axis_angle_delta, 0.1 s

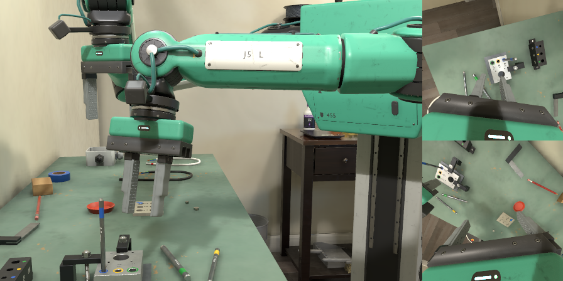R 641 -258 216, 0 0 -100, 0 -100 0, 110. L 742 -76 108, 26 8 -96, 34 -94 2, 33. Camera 1164 387 299, -77 -62 -16, -63 78 0

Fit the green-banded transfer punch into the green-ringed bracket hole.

right position: 0.0 0.0 0.0; rotation: -0.59 -0.81 0.01 0.1
left position: -1.1 0.6 -0.5; rotation: -0.35 0.75 0.56 18.0; gripper: 3.7
